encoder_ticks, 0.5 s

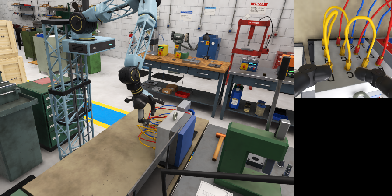R joints 3 67 -39 109 -79 -56 -14, 655 -270 221, 36 25 -90, 6 96 29, 37, tips 0 -31 158, 30 124 157, 0 30 160, -30 123 158. Torso joints 878. Base. Camera 925 -1160 746, -29 87 -40, 94 34 5
2083,2807,1606,3286,1149,1414,1884,37,0,-31,158,30,124,157,0,30,160,-30,123,158,878,0,0,2048

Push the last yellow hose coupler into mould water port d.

1904,2695,1570,3518,1375,1515,1734,45,0,-35,158,30,125,157,0,33,160,-30,125,156,877,0,0,2048
